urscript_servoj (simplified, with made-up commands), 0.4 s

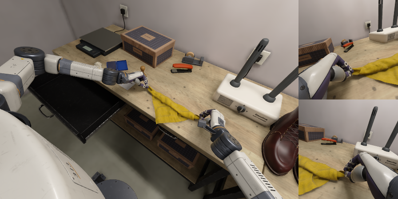R joints 68 59 -91 104 -164 22 -82, 622 -185 945, 30 50 -81, 94 0 34, 0, tips 15 43 124, 23 53 125, 6 54 125, -10 43 56, -22 42 51. L joints 70 56 -94 105 11 -26 102, 622 165 936, 30 -48 -83, -94 0 -34, 0, tips 14 -45 124, 23 -47 125, 5 -51 126, -10 -43 56, -22 -42 51. Torso joints 725. Base. Camera 166 -186 1510, 52 37 -77, 61 -79 3
right: servoj([1.1924, 1.0361, -1.5854, 1.8215, -2.8693, 0.3827, -1.4391])
right: rq_move(255)
right: set_thumb([0.015, 0.043, 0.124])
right: set_index([0.023, 0.053, 0.125])
right: set_middle([0.006, 0.054, 0.125])
right: set_ring([-0.010, 0.043, 0.056])
right: set_little([-0.022, 0.042, 0.051])
left: servoj([1.2189, 0.9815, -1.6381, 1.8275, 0.1892, -0.4549, 1.7870])
left: rq_move(255)
left: set_thumb([0.014, -0.045, 0.124])
left: set_index([0.023, -0.047, 0.125])
left: set_middle([0.005, -0.051, 0.126])
left: set_ring([-0.010, -0.043, 0.056])
left: set_little([-0.022, -0.042, 0.051])
set_torso([0.725])
set_base([0.000, 0.000, 0.0000])

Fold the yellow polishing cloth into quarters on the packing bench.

right: set_thumb([0.016, 0.052, 0.120])
right: set_index([0.022, 0.050, 0.123])
right: set_middle([0.006, 0.049, 0.122])
left: servoj([1.2066, 0.9755, -1.6312, 1.8236, 0.1773, -0.4574, 1.7932])
left: set_thumb([0.016, -0.056, 0.120])
left: set_index([0.022, -0.042, 0.123])
left: set_middle([0.005, -0.045, 0.123])
left: set_ring([-0.011, -0.044, 0.055])
left: set_little([-0.021, -0.041, 0.052])
